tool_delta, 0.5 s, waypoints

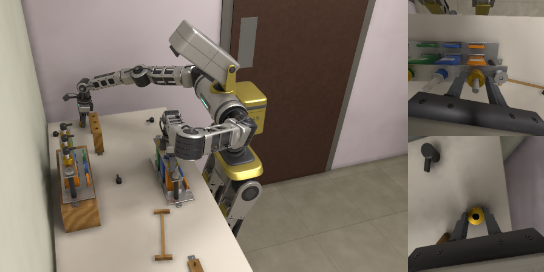R -574 1118 1745, -16 98 -6, -34 0 94, 34. L -91 992 1271, 0 100 0, 13 0 -99, 45. Base. Camera 1983, 2 56 83, 100 -3 0

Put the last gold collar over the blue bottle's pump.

R500500501500500500489 L500499499500500452478 B500500500
